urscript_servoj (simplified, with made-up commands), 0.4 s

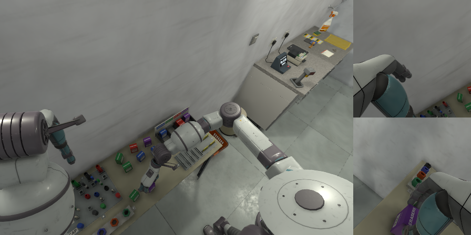R joints 106 18 -103 101 98 -40 -25, 555 208 90, 0 3 -100, -18 98 3, 47, tips 21 24 153, 34 91 154, 9 91 154. L joints 118 52 -38 88 69 -115 23, 682 423 685, 0 0 -100, -100 0 0, 119, tips 21 14 152, 30 -130 154, 6 -130 154. Torso joints 493. Base. Camera 280 344 1197, 41 -42 -81, -63 -77 8
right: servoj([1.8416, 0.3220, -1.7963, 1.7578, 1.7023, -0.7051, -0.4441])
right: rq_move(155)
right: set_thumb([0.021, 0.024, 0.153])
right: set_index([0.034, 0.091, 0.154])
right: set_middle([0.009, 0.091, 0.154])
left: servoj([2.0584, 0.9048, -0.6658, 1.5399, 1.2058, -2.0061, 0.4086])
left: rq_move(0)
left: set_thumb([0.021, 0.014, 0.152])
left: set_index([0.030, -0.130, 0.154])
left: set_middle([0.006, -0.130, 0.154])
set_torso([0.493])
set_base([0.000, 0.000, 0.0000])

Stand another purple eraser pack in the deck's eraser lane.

right: servoj([1.9401, 0.3664, -1.7672, 1.8283, 1.7224, -0.7295, -0.3239])
right: rq_move(186)
right: set_thumb([0.022, 0.033, 0.151])
right: set_index([0.034, 0.084, 0.153])
right: set_middle([0.009, 0.087, 0.153])
left: servoj([2.0594, 0.9040, -0.6658, 1.5417, 1.2059, -2.0076, 0.4104])
set_base([0.000, 0.000, 0.0001])
